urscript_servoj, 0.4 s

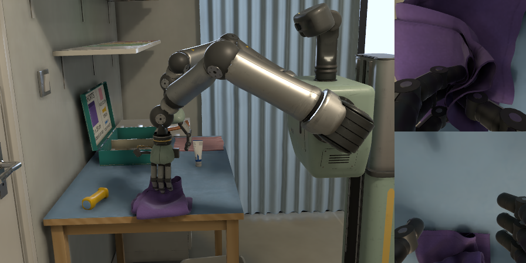R joints 131 36 -124 102 -76 30 -29, 532 -237 937, -1 1 -100, -100 3 1, 79, tips 0 -49 145, 23 47 147, 0 48 146, -23 47 147. L joints 123 -7 -131 82 -50 37 -99, 558 -43 852, 2 1 -100, -16 -99 -2, 1, tips 0 3 142, 23 -3 145, 0 -16 149, -23 -3 144. Torso joints 588. Base. Camera 439 1238 1352, 0 -97 -24, -100 0 -3
servoj([2.2885, 0.6326, -2.1706, 1.7779, -1.3224, 0.5266, -0.5037]) # right
rq_move(95) # right
set_thumb([0.000, -0.049, 0.145]) # right
set_index([0.023, 0.047, 0.147]) # right
set_middle([0.000, 0.048, 0.146]) # right
set_ring([-0.023, 0.047, 0.147]) # right
servoj([2.1522, -0.1249, -2.2828, 1.4315, -0.8674, 0.6532, -1.7192]) # left
rq_move(253) # left
set_thumb([0.000, 0.003, 0.142]) # left
set_index([0.023, -0.003, 0.145]) # left
set_middle([0.000, -0.016, 0.149]) # left
set_ring([-0.023, -0.003, 0.144]) # left
set_torso([0.588])
set_base([0.000, 0.000, 0.0000])

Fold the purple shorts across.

servoj([2.2897, 0.6320, -2.1704, 1.7767, -1.3235, 0.5284, -0.5048]) # right
rq_move(94) # right
set_thumb([0.000, -0.050, 0.145]) # right
set_index([0.023, 0.047, 0.146]) # right
set_ring([-0.023, 0.048, 0.146]) # right
servoj([2.0931, -0.1719, -2.2522, 1.3669, -0.9596, 0.6314, -1.7730]) # left
rq_move(255) # left
set_thumb([0.000, -0.005, 0.137]) # left
set_index([0.023, 0.000, 0.144]) # left
set_middle([0.000, 0.000, 0.143]) # left
set_ring([-0.023, 0.000, 0.143]) # left
set_torso([0.587])
set_base([0.000, 0.000, 0.0001])
